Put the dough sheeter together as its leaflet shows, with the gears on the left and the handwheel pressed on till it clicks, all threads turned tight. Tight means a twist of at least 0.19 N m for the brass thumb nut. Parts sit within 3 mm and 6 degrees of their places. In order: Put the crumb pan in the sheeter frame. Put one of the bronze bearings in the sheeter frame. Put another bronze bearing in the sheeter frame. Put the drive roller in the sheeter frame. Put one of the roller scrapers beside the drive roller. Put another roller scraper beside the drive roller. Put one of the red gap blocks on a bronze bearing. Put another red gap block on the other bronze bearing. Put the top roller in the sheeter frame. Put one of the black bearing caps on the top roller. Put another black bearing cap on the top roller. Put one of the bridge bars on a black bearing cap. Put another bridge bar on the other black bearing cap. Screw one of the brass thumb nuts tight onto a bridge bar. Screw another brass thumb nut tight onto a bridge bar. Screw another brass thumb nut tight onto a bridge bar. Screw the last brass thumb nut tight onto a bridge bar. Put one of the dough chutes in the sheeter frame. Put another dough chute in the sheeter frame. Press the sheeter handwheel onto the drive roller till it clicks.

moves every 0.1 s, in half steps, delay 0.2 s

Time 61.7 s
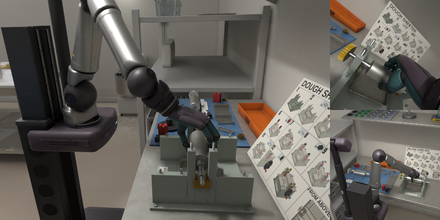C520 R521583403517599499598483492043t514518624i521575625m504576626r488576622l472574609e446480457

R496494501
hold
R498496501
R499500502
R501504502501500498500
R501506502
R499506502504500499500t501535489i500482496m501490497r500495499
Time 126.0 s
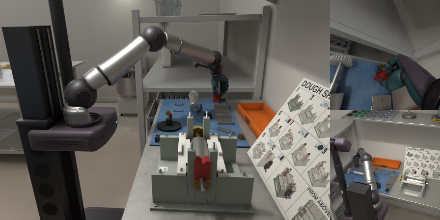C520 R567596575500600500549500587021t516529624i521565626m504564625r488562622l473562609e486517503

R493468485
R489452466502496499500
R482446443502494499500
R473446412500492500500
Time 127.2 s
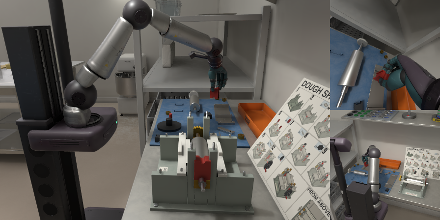C520 R556578538500600500539500592020t516529624i521565626m504564625r488562621l473561609e475495477

R458456364500488500500t499514496i499491497
R457456365500488500500
R458456364499488502500
R458456364499488502500
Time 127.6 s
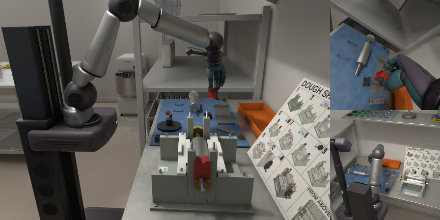C520 R548570513501600500531500595020t515529624i521564625m504564625r488562621l473561609e463487463

R459456366499486502500
R458458364501486502500
R458458364501486502500
R460458364500488500500
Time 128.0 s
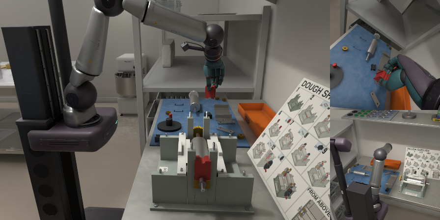C520 R541563491500600500523500597020t515529624i520564625m504564625r488562621l473561609e455483457

R460456364500488500500
R458456364500488500500
R458456364499488502500
R458458364499488502500
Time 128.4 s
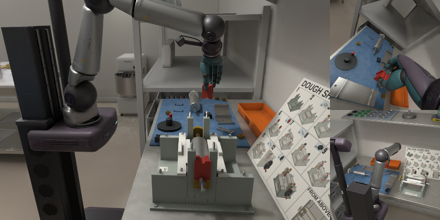C520 R535556468501600500516499599020t515529624i520564625m504564625r488562621l473561609e449482452

R459458366499486502500
R460460368501488502500
R461464372500488500500
R464482383500490500500
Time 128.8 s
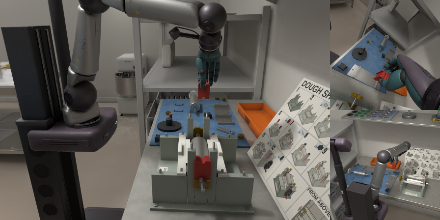C520 R528549446500600500509500600020t515529624i520564625m504564625r488562621l473561609e448482447

R469506399498490501500e516514470
R477530424499492502500
R484542448
R489542472
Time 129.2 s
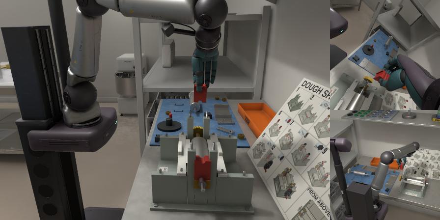C520 R523549429500600500504500600020t515529624i520564625m504564625r488562621l473561609e449484442

R493536485
R496522495
R498512499
hold
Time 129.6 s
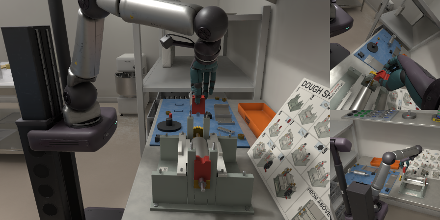C520 R522555425499600500503500600020t515529624i520564625m504564625r488562621l473561609e451486440

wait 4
R499498502
hold
hold
R499502502499496498500
R499506502499492498500
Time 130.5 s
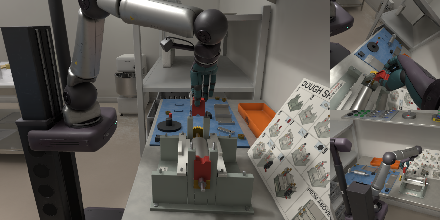C520 R522556425499600500503500600020t515529624i520564625m504564625r488562621l473561609e451486440

R499508502499490496500
R498510501
R498510501
R498510501
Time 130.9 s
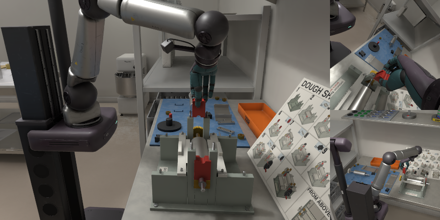C520 R522557425501600499499501600020t515529624i520564625m504564625r488562621l473561609e451486440

R498510501
R498510501
R498508501
hold
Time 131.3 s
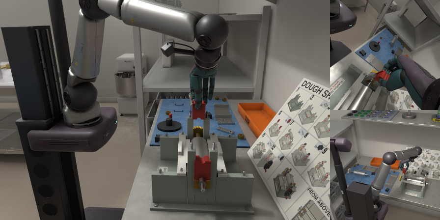C520 R522559425501600499498501600020t515529624i520564625m504564625r488562621l473561609e451486439

hold
hold
R498508501
R498520501
R498534501
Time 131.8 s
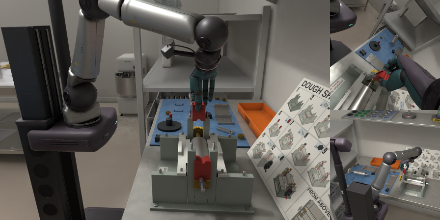C520 R522560425501600499498501600020t515529624i520564625m504564625r488562621l473561609e452486439

R498542501502500499500
R498548499
R498552499
R498550501502500499500
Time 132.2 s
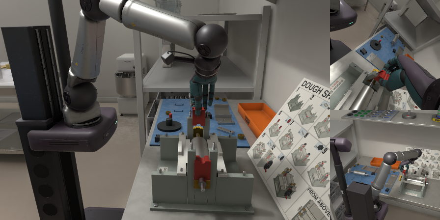C520 R522566425501600500498500600020t515529624i520564625m504564625r488562621l473561609e453487438

R498544501
R498532501
R498522501
R498512501
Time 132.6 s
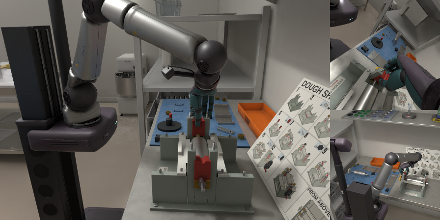C520 R522574425501600501498499600020t515529624i520564625m504564625r488562621l473561609e455489436

hold
hold
hold
Rt500510498i500494499
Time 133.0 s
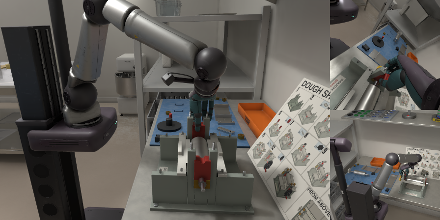C520 R522576425501600501498499600020t515529624i520564625m504564625r488562621l473561609e455489435

Rt500503499i500498499m500499499r500499500
Rt500499500i500501500m500501500r500501500l500501500
Rt500497500i500503500m500504500r500504500l500504500
Rt500496500i500505500m500506500r500506500l500506500
Rt500494500i500506500m500507500r500509500l500511500
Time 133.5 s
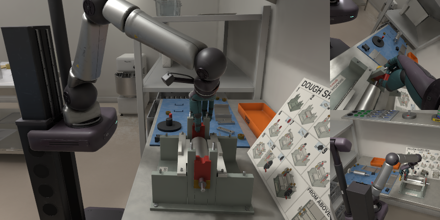C520 R522576425501600501498499600023t515527624i520566625m504564625r487562621l473562609e455489435

R498498501t500496500
hold
hold
R498498501
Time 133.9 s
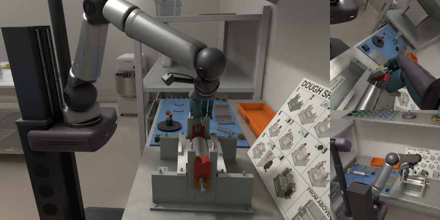C520 R522576425501600501498499600035t515522624i521572625m504572625r487572621l473573609e455489435

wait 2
R498498501t500512500i500488500m500488500r500489500l500489500
Rt501505500i500498500m500499500r500495500l500495500
Rt500504500i500496500m501497500r500497500l500497500
Rt500501500i500497500m501499500r500494500l500494500
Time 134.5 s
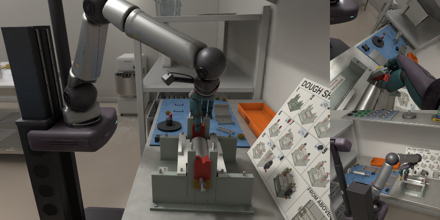C520 R522576425501600501498499600024t515527625i521566626m503566625r487565622l473567609e455489435

Rt500508498i500493499m500495499r500495500l500495500
Rt501513497i500492498m500495499r500494500l500495500
Rt501515496i500492498m500496499r500498499
Rr500497499
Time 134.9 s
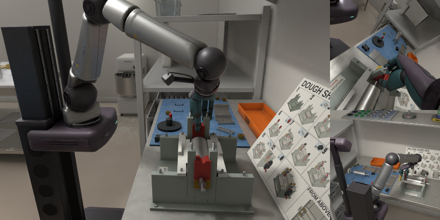C520 R522576425501600501498499600022t515528624i521565626m504564625r487562622l473563609e455489435

R498498501502500499500t501515496i500491498l500499500
R498496501504500501500i500491497
R498496501506500500500
R498498499508500500500
R498500501508500500500
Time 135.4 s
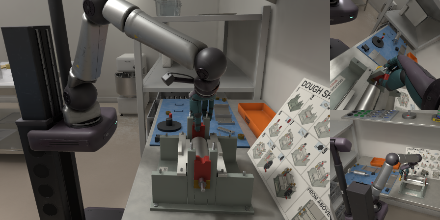C520 R522576425501600503498497600020t515528624i521564626m504564625r487561622l473561609e455490435

R498502501
R498504501
R498506501
hold
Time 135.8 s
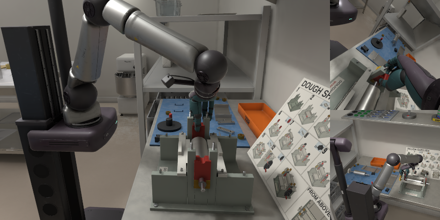C520 R522576425501600506498494600020t515529624i521564625m504564625r487561622l473561609e456491433

hold
hold
R498498501
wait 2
R498500501
Rt500513496i499492498m500497499
Rt500506498i500497499m500499499r500499500
R498502501t500499500i500501500m500501500r500501500
Rt500497500i500503500m500503500r500503500l500503500
R498502501t500496500i500504500m500505500r500505500l500505500
Rt500494500i500506500m500507500r500510500l500510500
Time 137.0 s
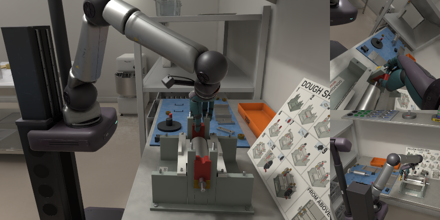C520 R522576425501600506498494600022t515528624i521565626m504564625r487562622l473561609e456491433

Rl500510500
Rt500498500l500508500
Rr501501500
hold
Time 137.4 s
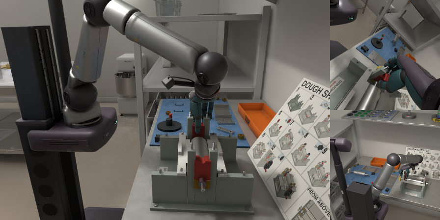C520 R522577425501600506498494600035t515521624i521572626m504571625r487572622l473572609e456491433

hold
hold
R497476505t500492500i500508500m500508500r500509500l500508500
R499454509498502499500t500487500i500513500m500513500r500514500l500513500
R500426519496506499500t500488500
